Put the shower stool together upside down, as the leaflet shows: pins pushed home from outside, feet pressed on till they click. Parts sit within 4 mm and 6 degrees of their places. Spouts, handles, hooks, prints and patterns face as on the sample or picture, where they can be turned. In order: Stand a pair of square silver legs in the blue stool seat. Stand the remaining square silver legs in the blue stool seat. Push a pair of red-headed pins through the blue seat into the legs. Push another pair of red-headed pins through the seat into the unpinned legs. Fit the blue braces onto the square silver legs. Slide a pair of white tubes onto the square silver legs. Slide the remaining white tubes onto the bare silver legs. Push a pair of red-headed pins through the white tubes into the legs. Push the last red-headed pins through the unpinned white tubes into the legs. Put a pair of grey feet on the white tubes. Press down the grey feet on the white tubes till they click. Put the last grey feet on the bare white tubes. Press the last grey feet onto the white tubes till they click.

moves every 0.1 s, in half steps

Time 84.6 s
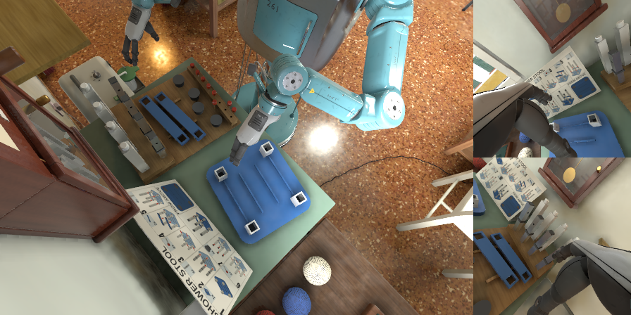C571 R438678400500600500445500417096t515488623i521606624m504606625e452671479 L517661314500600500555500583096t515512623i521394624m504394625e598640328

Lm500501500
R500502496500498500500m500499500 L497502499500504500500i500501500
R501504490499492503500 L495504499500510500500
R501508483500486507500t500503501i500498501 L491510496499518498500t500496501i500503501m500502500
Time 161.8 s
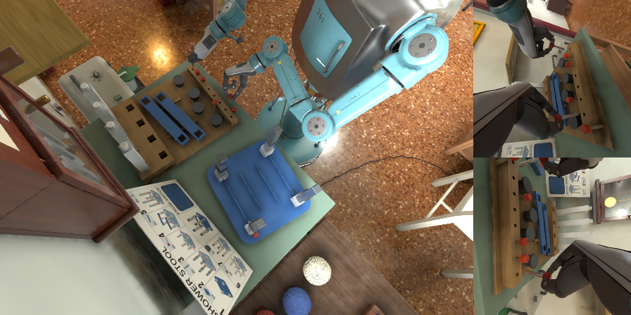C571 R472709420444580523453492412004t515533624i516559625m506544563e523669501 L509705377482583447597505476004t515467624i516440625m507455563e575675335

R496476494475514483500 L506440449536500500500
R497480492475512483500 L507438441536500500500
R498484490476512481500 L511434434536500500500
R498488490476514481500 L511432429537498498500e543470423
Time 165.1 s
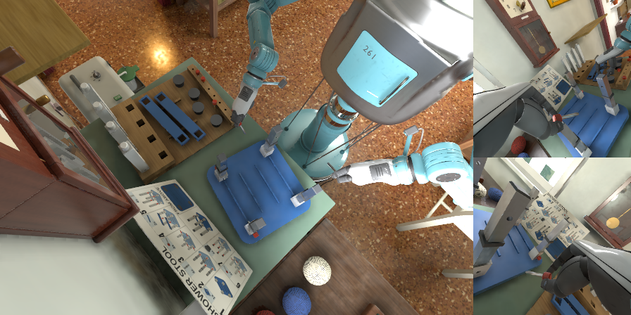C571 R515702349490597480447477418004t515533624i516559625m506544563e535670451 L579662293480597514596517523004t516467624i516440625m507455563e673658278

hold
hold
R504506501499502496500 L511514492504500499500
R507512501496506490500t503517495i503484494 L523532483510498499500t502483495i502515495
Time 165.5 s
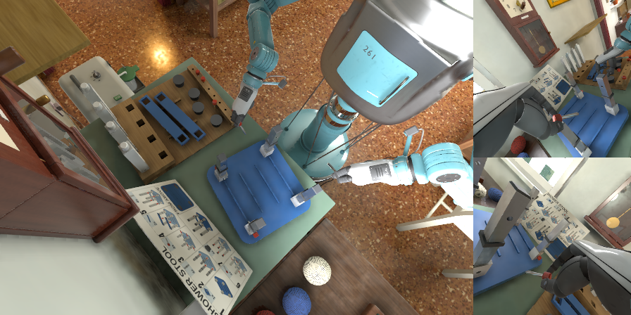C571 R515702349490597480447477419005t516533624i516559625m506545562e535670452 L579662293480597514596517523004t516467624i516440625m507455563e674658278

R511520503492510483500t502517494i503483494 L531552472517496500500t502482494i503516494
R516526501487514479500 L535570462521494501500
R520534503484516473500t502517494 L534586455524494501500
R521534504483516472500 L527594451525492500500
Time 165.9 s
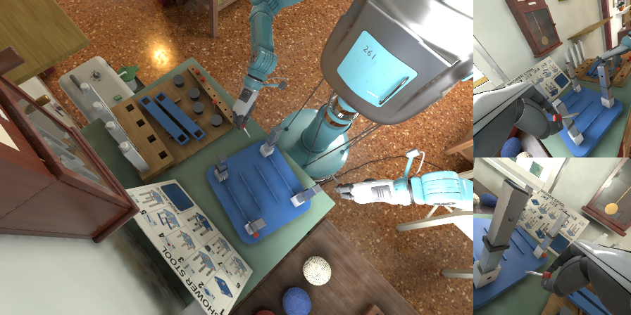C571 R519708349503596472436480426004t516534624i516560625m506545562e539673454 L586677285479594528595513528003t516466624i516440625m507455563e687661282

R523536503483516472500 L517598449527490501500
R523536503483516472500 L507598451527490501500
R523536503482516470500 L497600455525490503500
R523536506482516470500 L490600459525488503500
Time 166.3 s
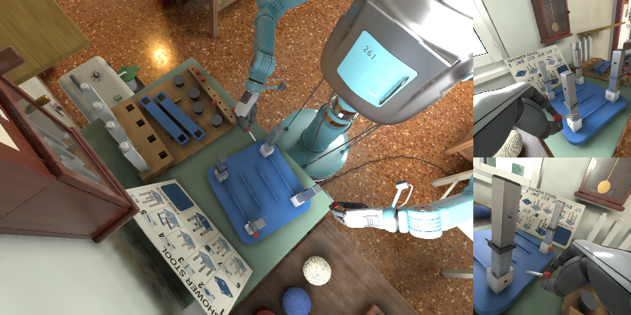C571 R525715349519589458424486436004t516534624i516560625m506545562e546678457 L588697276475586544593507537003t516466624i516440625m507455563e690667287

R524538507482516470500 L482600465525488503500
R525538508482516470500 L479598470525486503500
R521536510483516475500 L476590476521486504500
R520534511483514477500 L476580482518488504500
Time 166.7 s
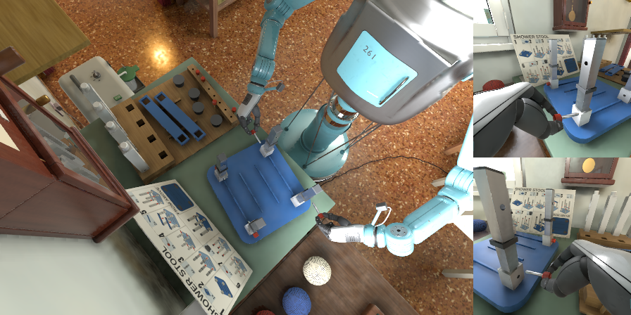C571 R530722350530578445415495447004t516534624i516560625m506545562e554682461 L584717270469576557589502546003t516466624i516440625m507455563e680675292

R516526510487510482500 L480560489514490503500
R510520507492506489500 L487540496510492501500
R506508503496504496500 L493520499
R504504501
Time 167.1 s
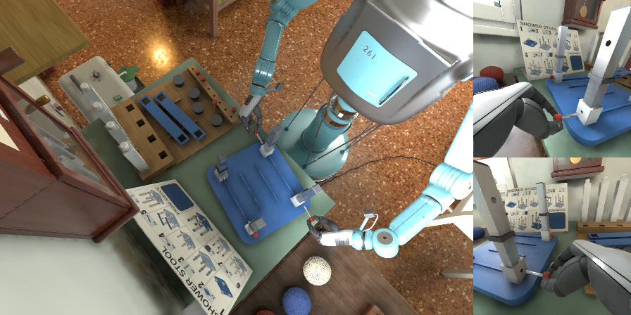C571 R532726352534570438412500452004t516534624i516560625m506545562e558684463 L580726269464570561586500551003t516466624i516440625m507455563e673678294

hold
hold
hold
R503500492500498500500 L497500508
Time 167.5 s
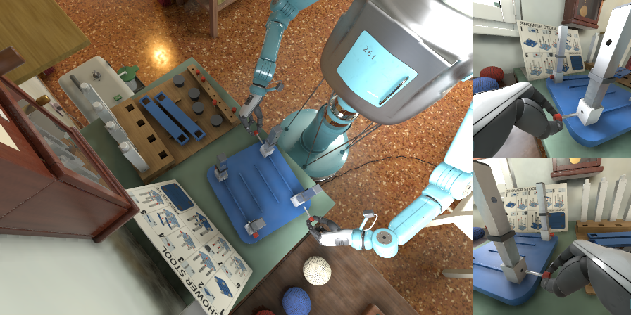C571 R533726351534570438412500452004t516534624i516560625m506545562e559684463 L580726269464571561586500551003t516466624i516440625m507455563e673678294

R507500484 L492500517500498500500
R510500482 L489502520
R510500482 L490502518
R507500487 L494500511
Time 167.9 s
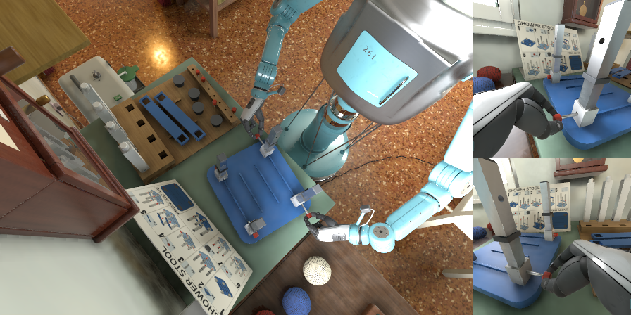C571 R534726348534571438413500452004t515534624i516560625m506545562e560686460 L578726272464571560586500552003t515466624i516440625m507455563e674679296

hold
R504498496499498499500 L497500506t504483494
hold
hold
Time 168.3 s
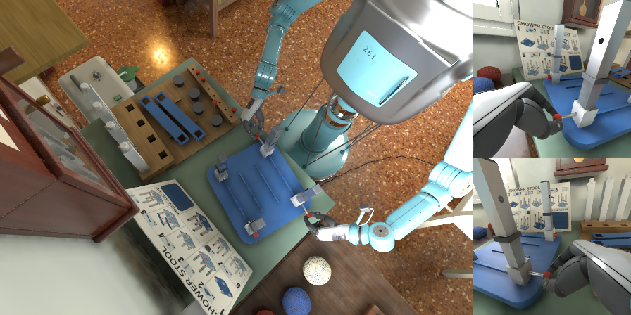C571 R534726348535570438413500451004t515534624i516560625m506545562e559686460 L578726272464571560586500552003t515466624i516440625m507455563e674679296

hold
R507500496t504526489i505473487m500499501 Lt505473489i505526489
R510500496t506535483i508464480 L499498507t506464482i507534482
R513498487i508464479 L494498514t506464481i507534481
R516498479t506535482i508464479 L489498523t506463481i507535481
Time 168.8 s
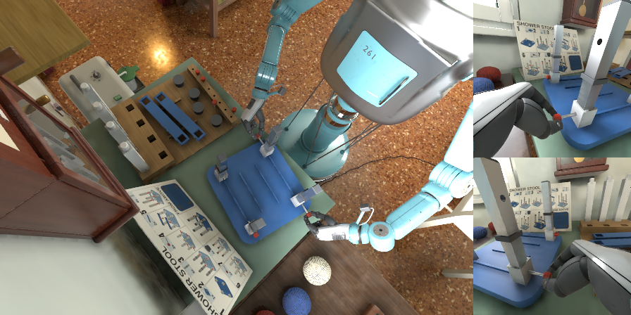C571 R535726347535571438413500451002t515534624i516559625m507544563e560686459 L578726273464571560586500552002t516465624i516440625m507455563e674679296

R520498472m500501500 L484500530t506464481
R521500470t506535482 L483502531
R521498467 L483500534
R520498469 L483500534
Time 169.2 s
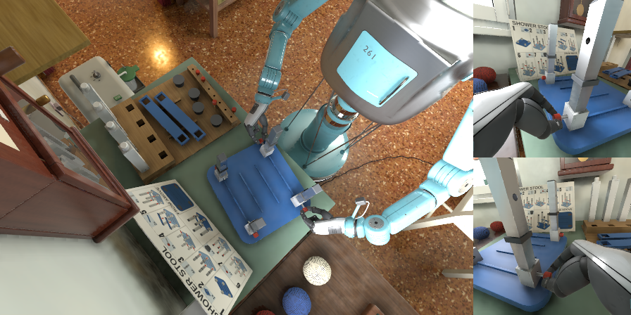C571 R538726342535570438413500451003t515535623i516559625m507545563e562689455 L575726278464571560586500552002t515464624i516440625m507455563e674681297

R520500472e507510476 L483500531i507536480
R518500476e504508479 L487500527
R514500483 L492500520
hold
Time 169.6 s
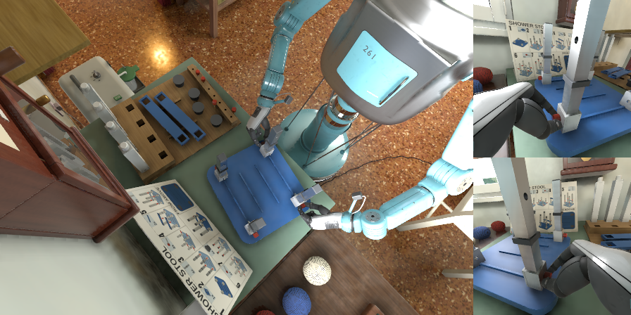C571 R539726340534571438413500452003t515535623i516559625m507545563e563690452 L574726281463572559585500552002t514464623i516439625m507455563e674681298

R513500484 Lt506465482
hold
hold
R508500492 L494500511
R506500497 L499502504
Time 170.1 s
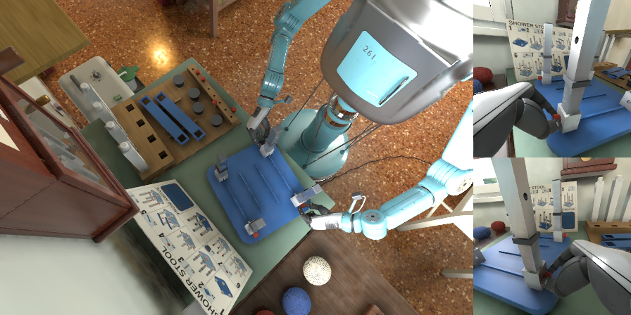C571 R539726340534571438413500451003t515535623i516559625m507545563e563690452 L574726281463571560585500552002t514464624i516440625m507455563e674681298

R501500501 L500502500
R499500504t504528488i506471486 L503500497t504472488i505529487
R497500506t501510497i502490497 L503500497t500490497i501510497
Rt499500500i500501500 Lt499500500i499500500
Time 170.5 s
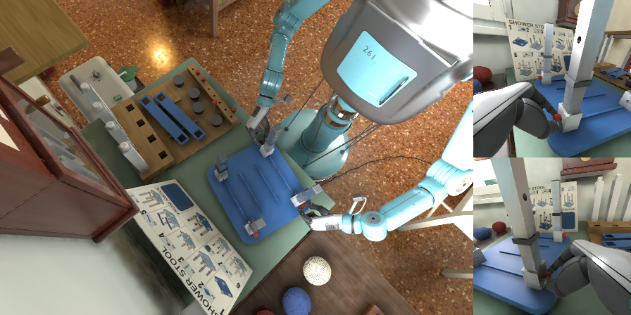C571 R539726340535570438413500451004t516534624i516560626m507545563e562689453 L574726280464571561586500552003t515465624i516439626m507455563e674681298

Rt499499500i500501500 Lt499501500i499499500
Rt499498500i499501500 L500500497t499501499i500498499
Ri500501499 Lt500502499i500498499
Rt500494499i500505499m500499502 Lt500506500i500495500m500500502
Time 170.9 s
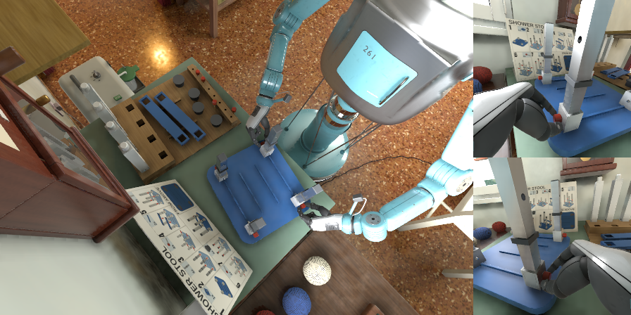C571 R539726341535570438413500451008t515531624i515563625m507545563e562689453 L574726280464571561586500551007t514468623i515436625m507455563e674681298

Rt500494500i500506500m500500502 Lt501508500i500495500m500500504
Rt500496500m500499504 Lt501505501i500498501m500501504
Ri500501501m500499507 Lm500501507
R499498501m500500505 L501498499i500501500m500500504
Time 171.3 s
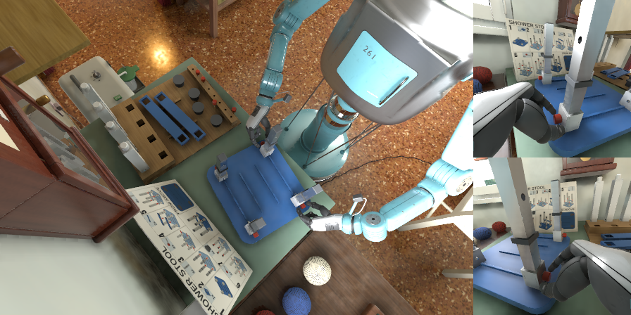C571 R539726341535570438413500451014t515526624i515568626m507544569e562689453 L574726280464571561586500551015t515474624i515433626m507456569e674681298

R494488511i500499500m500501504 L508486489m500499504
R487474521m500500502 L516470476m500500502
R482470527506498503500m500500502 L518446465499504496500m500500502
R476472524511496506500m500500502 L517422463499508490500m500500502
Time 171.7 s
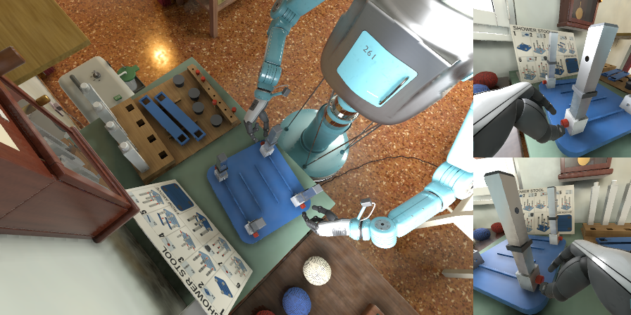C571 R536721345534572440413500450014t515526624i515567626m507544572e559687457 L577718274466572561587499550014t515474624i515433625m507456572e676678295

R467476518514496508500 L511402472499510490500
R462480513513494510500m500500502 L503392486497508492500m500500502
R459484510511494508500 L493386501497506492500
R456486507513496507500m500499501 L484386513497506492500
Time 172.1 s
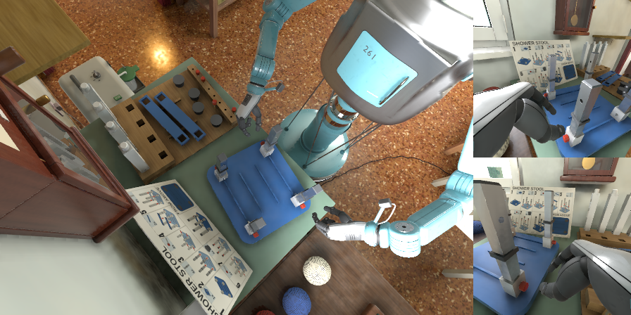C571 R528718348532579448415499447014t515526624i515567626m507544574e551682458 L577695273474575561589494545014t515474624i515433625m507456574e676669286

R453486504513496507500 L475388523497506492500
R449486503511496508500 L469392531496504493500
R446486503511496508500 L460398540496504493500
R442486504511494508500 L452408548496502493500
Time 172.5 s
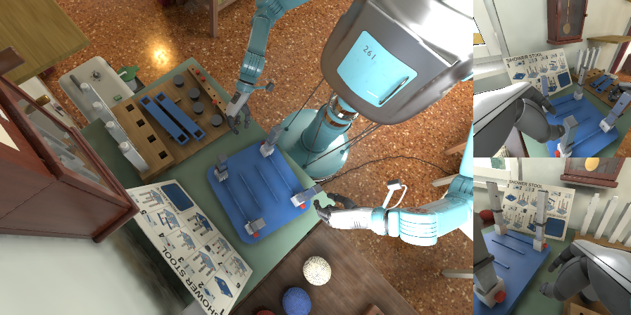C571 R517715349528585456417499444014t515526624i515567626m507543574e544677455 L571673279480578559590490543014t515474624i515433625m507456574e668661280

R438486503511494508500 L438428559493502493500
R435484503513494510500 L429454568493500493500e425474499
R442484504513494510500 L428490566494500494500
R453486507511496508500 L435520557494498497500
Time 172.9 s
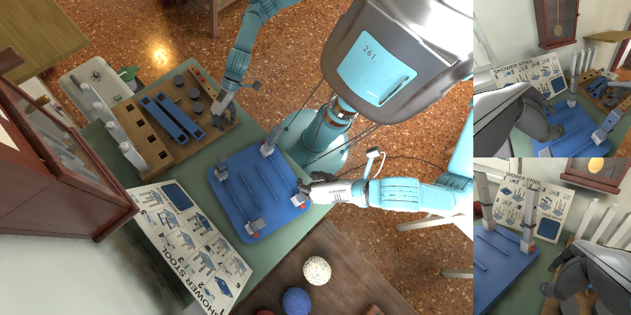C571 R504712350524591465420499440014t515526624i515567626m507543574e537672451 L556667293485582555589488543014t515474624i515433625m507456574e653656280

R469490506508498506500 L452534540496498499500
R483494503 L470530524
R493498501501498501500 L486518511
L496508504
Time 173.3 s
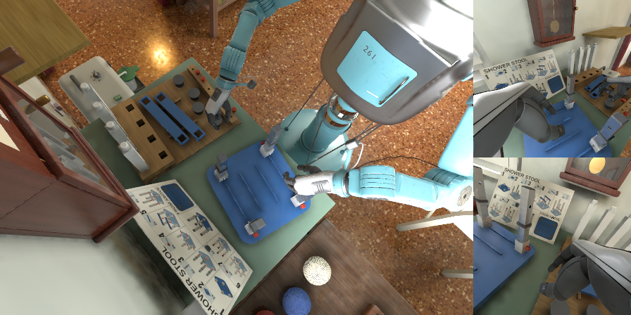C571 R501711351523592468420499439014t515526624i515567626m507543574e534670450 L551671297484583554589488544014t515474624i515433625m507456574e647658283

L500502500497500500500
hold
L500500500500500500500
hold
Li500499500
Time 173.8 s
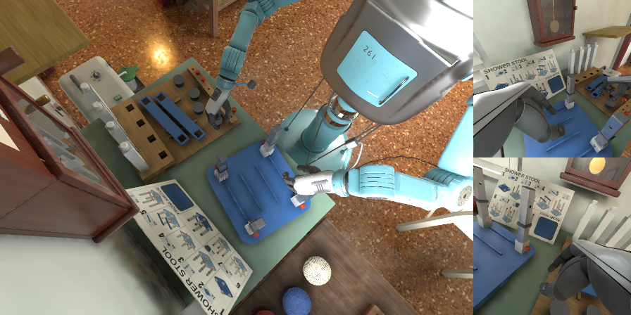C571 R501711351523592468420499439014t515526624i515567626m507543574e534670450 L551672297484583553589488545014t515474624i515433625m507456574e647658283

Lt500504501i500494501m499500504
Lt500515502i500483502m498495522
Lt500528501i501471501m497472544
Lt500532498i505470498m499449544
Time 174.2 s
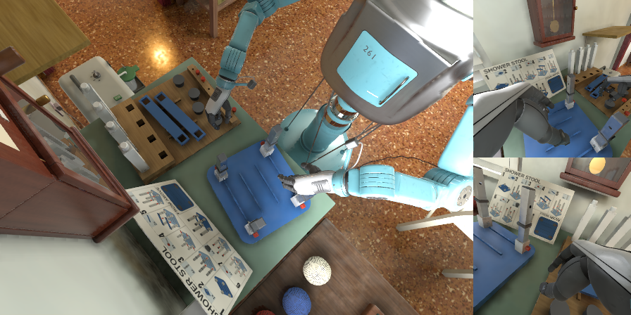C571 R501711351523592468420499439014t515526624i515567626m507543574e534670450 L551672297484583553589488545054t515495627i517409628m505443610e647658283

Lt500524496i504480496m501449526
Lm499468507
Li502495498m500482500
Li501496499
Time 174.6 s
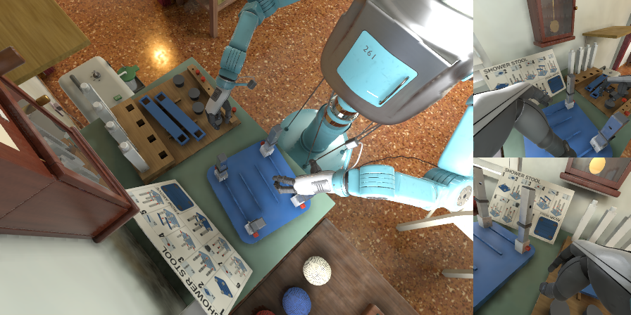C571 R501711351523592468420499439014t515526624i515567626m507543574e534670450 L551672297484583553589488544096t515512623i521398626m504397625e647658283

hold
Rt500499501i500502500m499500501
Rt500491502i500512501m499500508
Rt500477502i501522502m498513533
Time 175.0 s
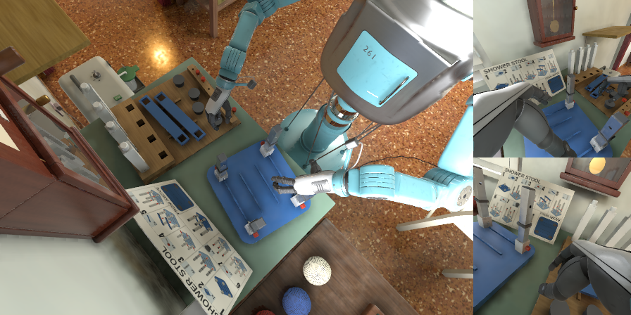C571 R501711351523592468420499439022t515521625i515574627m506543580e534670450 L551672297484583553589488544096t515512623i521395624m504394625e647658283

Rt500469500i502531499m498542547
Rt500471497i504524498m498555539
Ri505516497m500545517
Rm500527502
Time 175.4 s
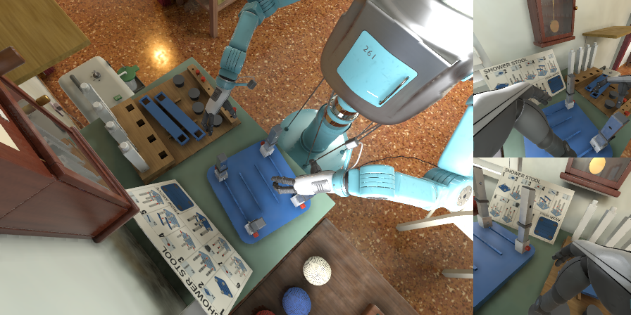C571 R501711351523592468420499439092t515491624i519603625m504594626e534670450 L551672297484583553589488545096t515512623i521395624m504394625e647658283

Ri502503499m500513499
hold
hold
hold
hold
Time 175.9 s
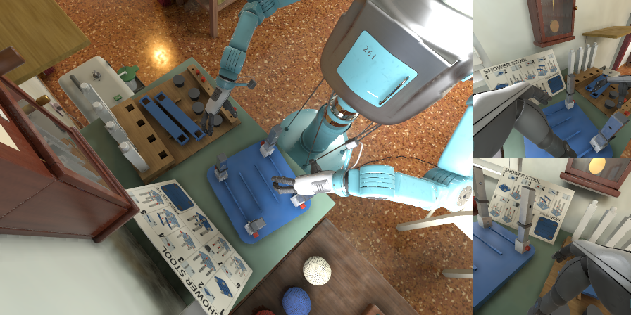C571 R501711351523592468420499439096t515488623i521603625m504606625e534670450 L551672297484583553589488545096t515512623i521395624m504394625e647658283

R487502507503500503500t500501501i500501500m500498501 L489504511499500499500t500498501i500501500m500502500
R475506511507498504500t500504501i500498500m500496500 L475508523497498497500t500496501i500503501m500503500
R465508516508496506500t500507502i500499500m500498500 L465510530494498497500t500493502i500501500m500502500
R460510517510496507500t501514503i500495502m500497501 L462512533493498496500t501486503i500503501m500503501
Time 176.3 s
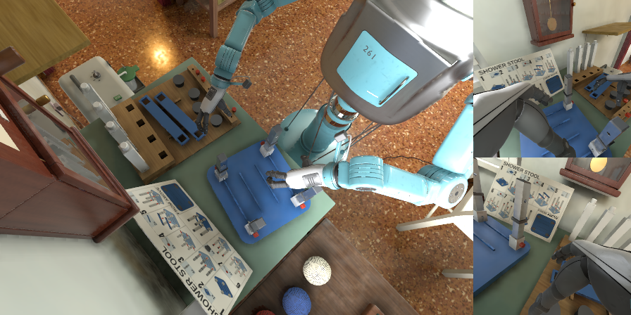C571 R496712353521594472421499438096t515491624i521602625m504603625e533668450 L546673301485584552588488545096t515508624i521399626m504397625e643658285

R462508518510496507500t501503500i500497500m500496500 L460512534493498496500t500497500i500502499m500505500
R462508518508496508500t500505501i500494501 L460514534494496497500t500498499i500501499
R459508518508496508500t500515502i500487502m500493500 L462514535494496497500t500501499i500501499m500504500
R459508518510496507500t500499499i500498499m500497500 L462514535494496497500t500495500i500502500
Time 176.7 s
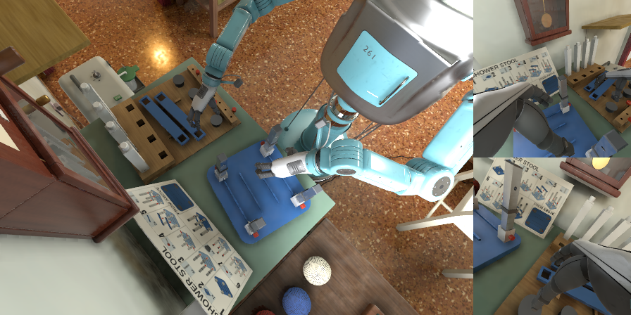C571 R487714358516597480424499436075t515505627i521592627m504597625e531666449 L537676309487587547587487548085t515503624i521402625m505402625e634658289

R462510518508496506500i500500499m500495500 L462514535494498497500t501481501i500513502m500508500
R462510518507496507500t500493497i500503498m500495500 L463514537493498499500t500496500i500505500m500504500
R462510518508496508500i500498500m500495500 L465514538493498499500m500505500
R462510518510496507500t500504500i500496500m500495500 L466514537494496497500t499503499i500499499m500505500
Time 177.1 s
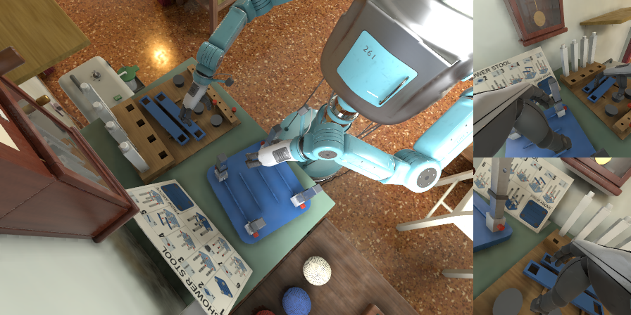C571 R479716362511598486426499433078t515499624i521592626m504592625e529664447 L530680316488590543586488550072t515496625i521408626m505408625e626657295

R463510517510496507500t500505500i500495500m500496500 L467514535494496497500i500503500
R463512517508496508500t500506500i500496500m500495500 L467514535493496499500t500491500i500505500m500502500
R463512517508496508500t500505500i500496500m500496500 L470516535493498499500t501478499i500514500m500506500
R462514518508496508500t500505500i500495500m500495500 L472516537494498500500t500497500i500502500m500505500
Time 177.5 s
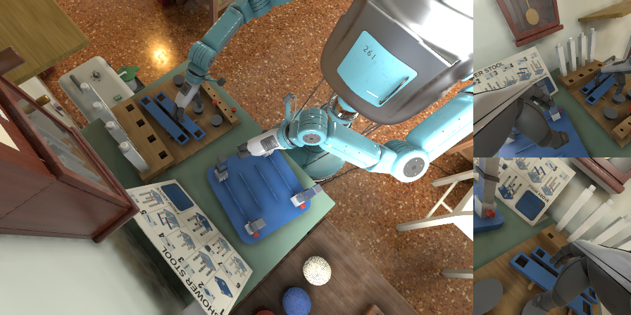C571 R471719366506600493428500431066t515505624i521587626m504586625e528663444 L523683324488592539584489552051t515482624i521418626m505414625e619656301

R462514518508496508500t500505500m500496500 L473516535494498500500t500503500i500502500m500505500e475490525
R465516518508498508500t500505500i500495500m500495500 L475516534494496500500t500506500i500501500m499504500e475482520
R470514516507498507500t500505500 L479514530494496497500t500501500e477478514
R476514513506498506500t500506500i500496500 L484512527496498499500m500502500e482480510
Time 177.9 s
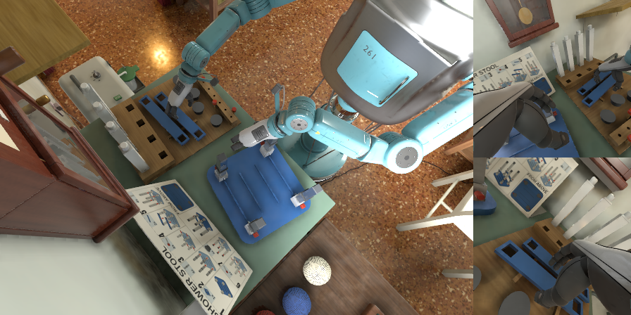C571 R463722370501600499429500429055t515511624i521582625m504581625e527662441 L518686331489593535583490555054t515488624i521419626m504419625e614653306

R484508507504498504500t501518498i500489499m500494499 L490506516e490488504
Rt500502500i500498500m500499500
Rt500496500i500503500m500501500
hold
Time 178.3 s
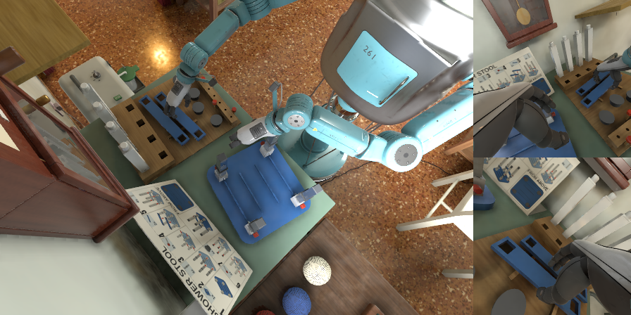C571 R462723370500600500430500429047t516517624i521578625m504579625e527662440 L517687332488593534583490555053t515487624i521419626m504419625e613651307

Ri500503500
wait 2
R499500501
hold
R499500501
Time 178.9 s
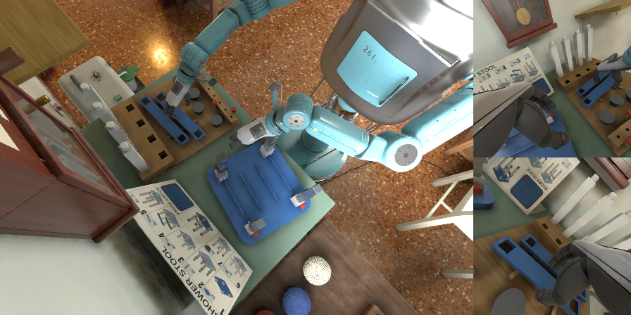C571 R462723371500600500430500429053t515513624i521581625m504581625e527662440 L517687332488593534583490555053t515487624i521419626m504419625e613652307

hold
hold
R500514500
R499530499
R500534497
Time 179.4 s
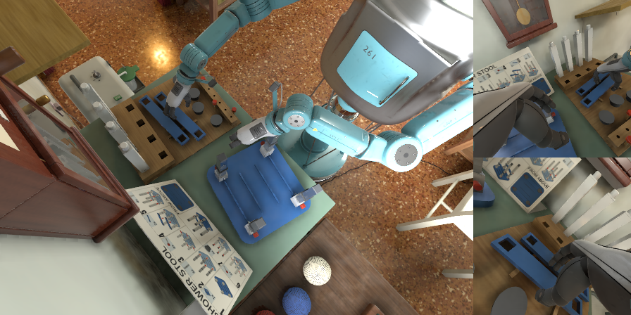C571 R462726371500600500430500429053t515513624i521581625m504581625e527663439 L517687332488593534583490555053t515487624i521419626m504419625e613652307

R500526497
R504514504
R508506508
R510502510
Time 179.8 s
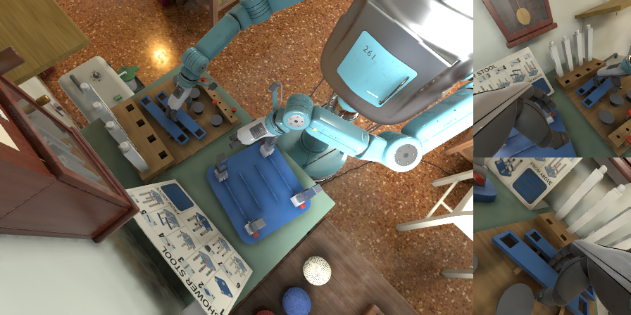C571 R462729371500600500430500429053t515513624i521581625m504581625e528664439 L517687332488593534583490555053t515487624i521419626m504419625e613652306

R510498510
R506490506
R501484501e493488510
R494486494
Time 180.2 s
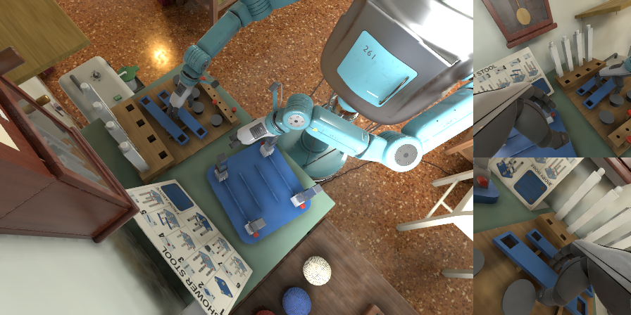C571 R464728372500600500430500429053t515513624i521581625m504581625e528663442 L517687332488593534583490555053t515487624i521419626m504419625e613651307

R490492490
R493500490
hold
hold
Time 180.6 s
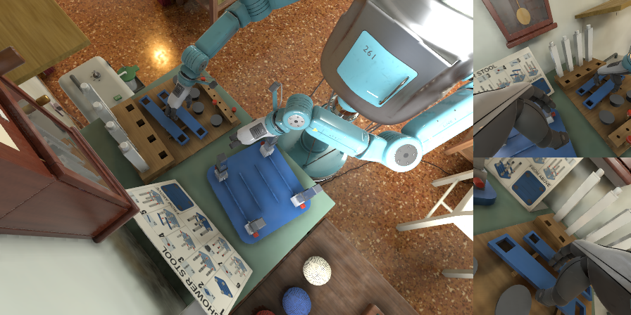C571 R462727371500600500430500429053t515513624i521581625m504581625e527663439 L517687332488593534583490555053t515487624i521419626m504419625e613651307

hold
R501508501500502500500
R503518503
R503524503500502500500
R501522501
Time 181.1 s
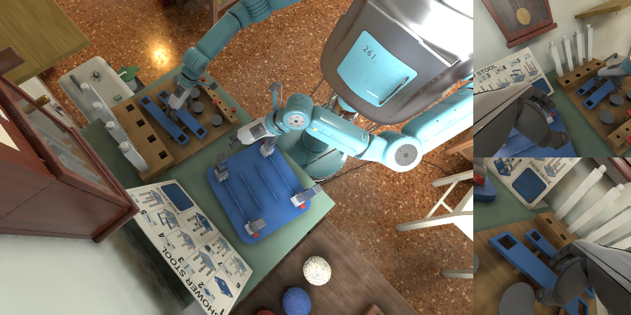C571 R463730371500600500429500430053t515513624i521581625m504581625e528664439 L517687332488593534583490555053t515487624i521419626m504419625e613651307

R501514501
hold
hold
R500500500t500503500i500497500m500497500
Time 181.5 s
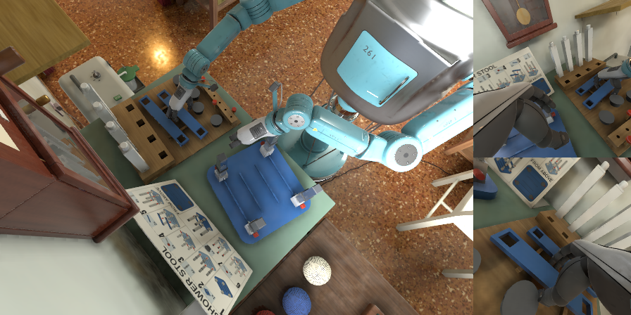C571 R463732371500600500429500430053t515513624i521581625m504581625e528664438 L517687332488593534583490555053t515487624i521419626m504419625e613651307

Rt500509500i500492500m500492500
Rt500512500i500488500m500488500
Rt500505500i500497500m500499500
Rt500511498i500494499m500498499
